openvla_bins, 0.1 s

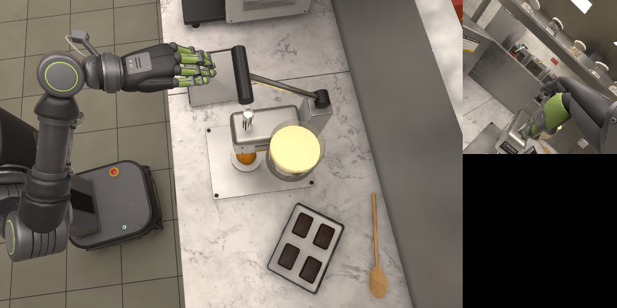R -86 -156 624, 49 10 87, 84 -32 -44, 83, tips 16 -2 113, 25 99 110, 6 102 114, -12 102 110, -29 97 91. Camera 1012, -3 -29 -96

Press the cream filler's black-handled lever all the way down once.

128 126 122 128 128 128 255 128 128 128 128 128 128 128 128 128 128 128 128 128 128 128
